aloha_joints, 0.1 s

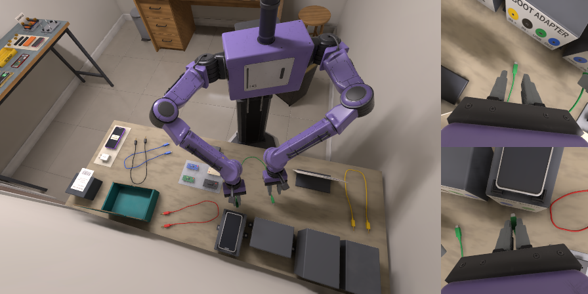R joints 104 41 47 102 51 51 61, 571 -206 904, 43 2 -90, 2 -100 -1, 12. L joints 97 6 60 86 53 69 71, 548 -29 920, 41 0 -91, 0 -100 0, 32. Torso joints 831. Base. Camera 760 -202 1851, -45 -5 -89, 11 99 -10
[1.688, 0.103, 1.045, 1.501, 0.921, 1.200, 1.243, 0.34, 1.807, 0.717, 0.829, 1.778, 0.887, 0.888, 1.064, 0.12, 0.831, 0.000, 0.000, 0.000]

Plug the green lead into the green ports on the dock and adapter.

[1.666, 0.087, 1.042, 1.475, 0.910, 1.185, 1.251, 0.34, 1.813, 0.732, 0.822, 1.777, 0.893, 0.882, 1.049, 0.00, 0.831, 0.000, 0.000, 0.000]
